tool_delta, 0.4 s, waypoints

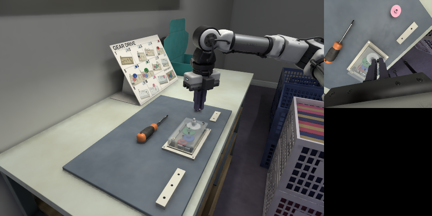R 127 307 595, -1 100 1, 91 0 41, 8. Camera 418, 0 47 88, 100 0 0

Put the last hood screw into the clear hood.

R466421498501499416493
